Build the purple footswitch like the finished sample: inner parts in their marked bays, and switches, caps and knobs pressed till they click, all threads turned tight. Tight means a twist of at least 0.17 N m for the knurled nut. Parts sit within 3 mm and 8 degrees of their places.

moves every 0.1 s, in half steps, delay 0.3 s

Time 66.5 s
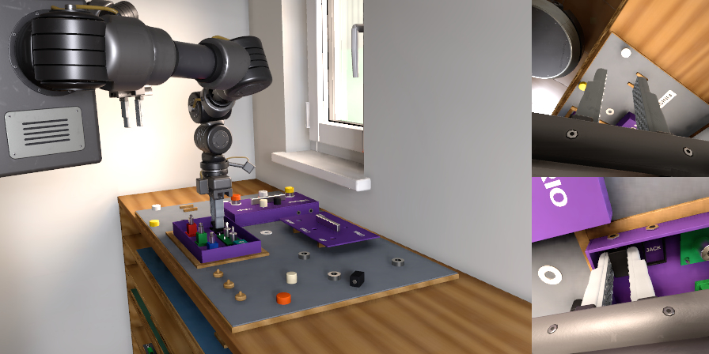C512 R468603580500600500539500408017e489507530 L407546639500600500569500572030e348461645

R500500500500500500505
hold
hold
hold
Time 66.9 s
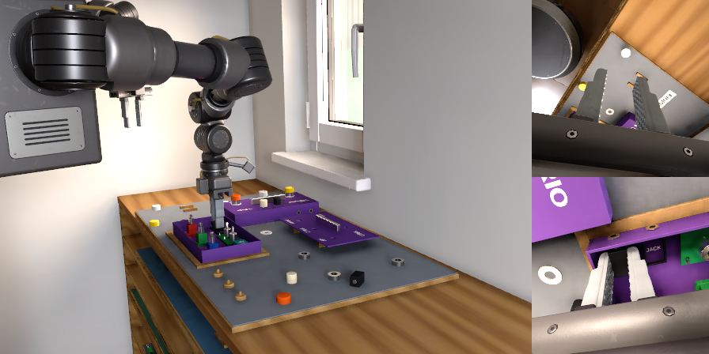C512 R468603580500600500539500408017e489507530 L407546639500600500569500572030e348461645

hold
R499484498
R502466496
R510440490500496500500
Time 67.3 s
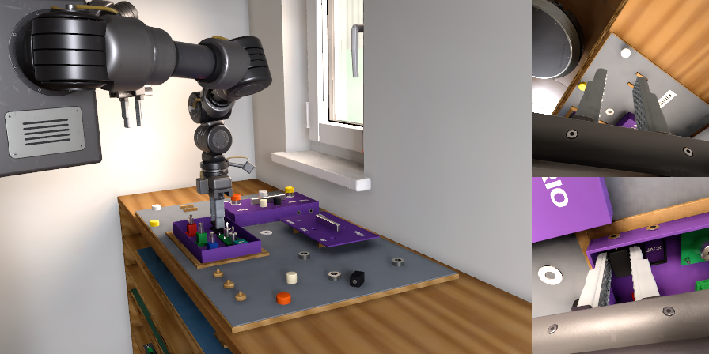C512 R468603580500600500539500408022e489507530 L407546639500600500569500572030e348461645

R520424475500492500500
R545440442500486500500
R567470413501480502512
R584490394501478502500
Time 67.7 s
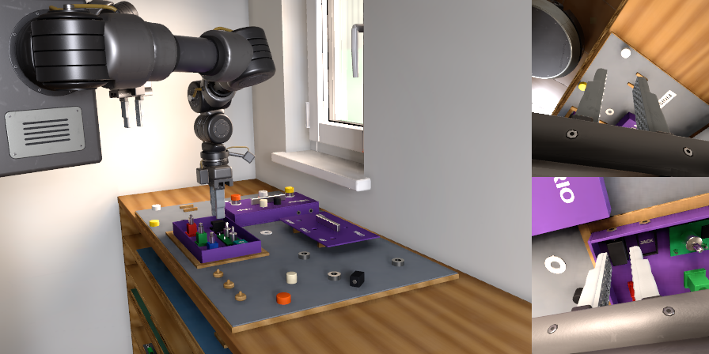C512 R469593577500600500542500409022e493499527 L407546639500600500569500572030e348461645

R585498391500478500500e574478400
R583500392498478501500
R580500391498478501500
R581500393500478500500
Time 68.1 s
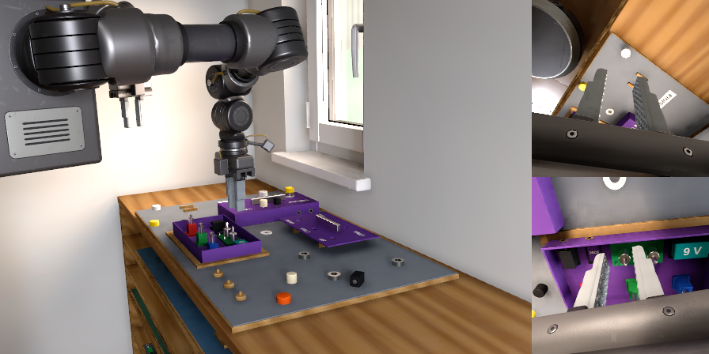C512 R483589561500600501553501415034e506495514 L407546639500600500569500572030e348461645

R583500392500478500500
R585500391498478501500
R583500392500478500500
R581500393499476498500e517486389
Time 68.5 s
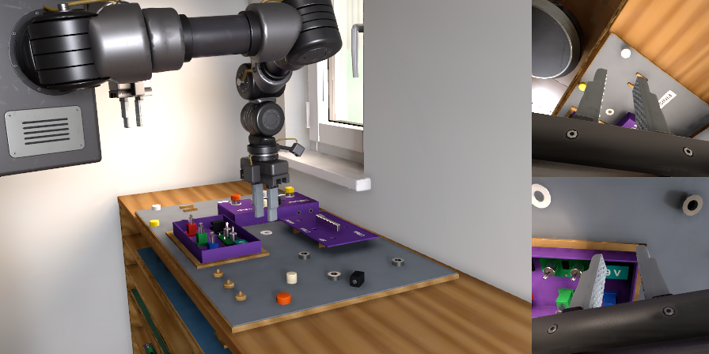C512 R500589539500600501566501425034e519492491 L407546639500600500569500572030e348461645

R580500394499476498500e510486393
R582500395500478500500e503490397
R582500395500478500500
R577502401500480500500
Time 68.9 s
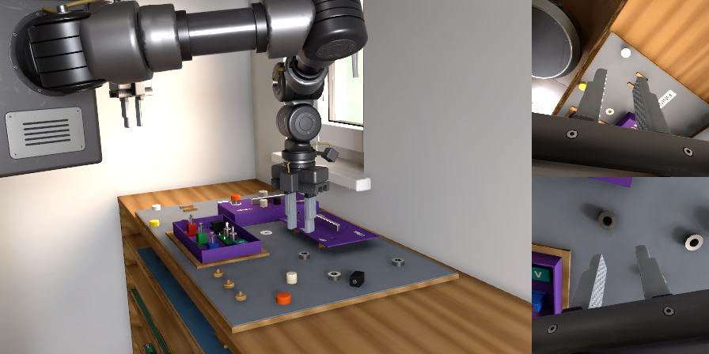C512 R517589517500600500577500436034e525490467 L407546639500600500569500572030e348461645

R566504414499482498500
R547508441499486498500
R527510466
R513508486500496500500
